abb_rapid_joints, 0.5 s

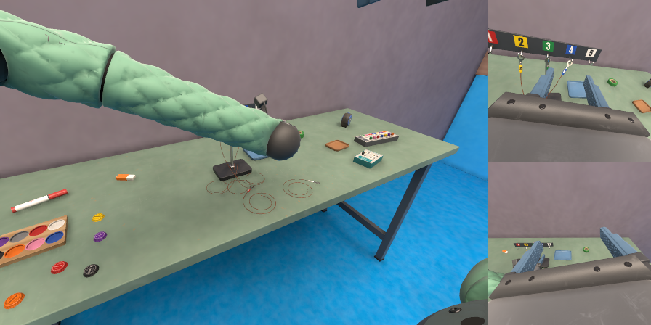R joints 31 77 34 133 -109 88 20, 495 -540 1377, 98 -6 -21, 0 -97 26, 110. L joints 116 -8 -109 103 -149 85 116, 706 -369 1065, 96 -20 -17, -21 -98 0, 58. Torso joints 538. Camera 139 -49 1320, 76 -39 -52, -46 -89 0
T_ROB_R: MoveAbsJ [31.1,76.9,33.8,132.8,-109.1,87.6,20.0], vmax, fine, tool0;
T_ROB_R: g_MoveTo 110.0;
T_ROB_L: MoveAbsJ [116.2,-7.9,-108.9,102.9,-149.1,85.1,115.6], vmax, fine, tool0;
T_ROB_L: g_MoveTo 57.8;
Set_torso [537.7];

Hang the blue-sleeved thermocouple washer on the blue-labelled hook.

T_ROB_R: MoveAbsJ [31.0,76.9,33.7,132.8,-109.1,87.5,20.0], vmax, fine, tool0;
T_ROB_L: MoveAbsJ [120.3,-7.9,-103.5,108.8,-143.9,91.1,115.2], vmax, fine, tool0;
T_ROB_L: g_MoveTo 69.8;
